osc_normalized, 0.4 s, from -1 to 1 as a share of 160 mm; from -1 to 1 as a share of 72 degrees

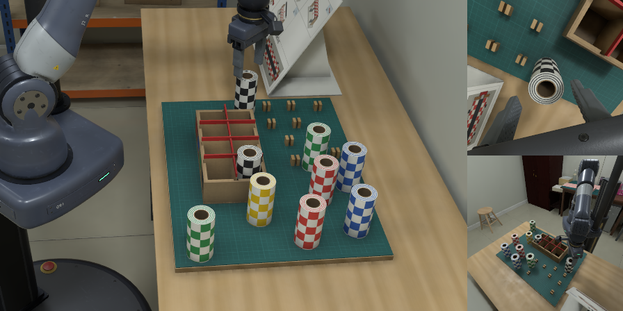R 257 474 1004, 0 0 -100, -1 -100 0, 66. Base. Camera 1031 -662 1861, -44 63 -63, 79 61 6

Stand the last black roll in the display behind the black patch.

[-0.001, -0.008, -0.083, 0.000, 0.000, 0.000, -0.20, 0.000, 0.000, 0.000]
